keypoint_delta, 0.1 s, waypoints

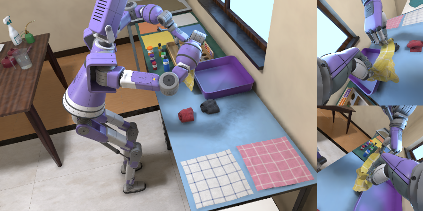R 61 855 1325, 0 100 0, -33 0 94, 0, tips 16 44 123, 21 58 125, 4 54 125, -12 50 122. L 34 853 1462, 0 100 0, -88 0 48, 0, tips 15 -42 123, 21 -57 125, 4 -56 125, -13 -51 122. Base. Camera 1876, -9 66 75, 99 13 0

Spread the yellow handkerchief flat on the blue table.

R499501499500500501500500501t501507497i499493498m500497498r500500500 L499501500502500500502500500t501492497i500507498m500502499r500500500 B500500500
